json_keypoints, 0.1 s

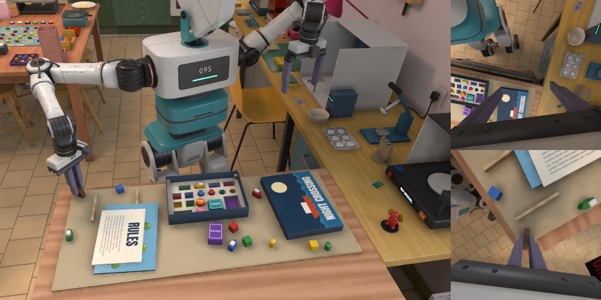R 176 -509 41, 0 0 -100, 50 -87 0, 14. L 337 284 336, 0 0 -100, 0 100 0, 128. Base. Camera 1193 -567 931, -67 43 -61, 51 86 5
{"right": {"points": [175.3, -508.3, 161.3, 167.4, -493.7, 41.2, 184.3, -523.4, 41.4]}, "left": {"points": [336.9, 284.0, 455.6, 336.9, 357.9, 335.5, 337.0, 209.9, 335.6]}, "base": [0.0, 0.0, 0.000]}

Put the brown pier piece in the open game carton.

{"right": {"points": [186.7, -496.2, 183.3, 179.6, -483.7, 63.2, 195.0, -509.2, 63.4]}, "left": {"points": [336.9, 283.9, 455.6, 336.9, 357.8, 335.6, 336.9, 209.8, 335.6]}}
